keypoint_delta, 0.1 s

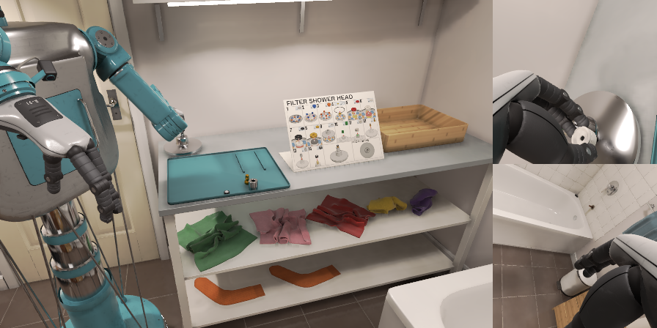R -228 236 363, 0 100 0, 88 0 -48, 96, tips 15 -12 123, 21 106 124, 4 106 125. L -323 550 1353, 0 100 -1, -48 -1 -88, 18, tips 16 -30 124, 24 -63 125, 6 -63 125. Base. Camera 1465, -1 47 88, 100 3 0

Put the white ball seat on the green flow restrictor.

R500500500 L501492549507500515493500489t500490498i499504499m500506498 B500500500
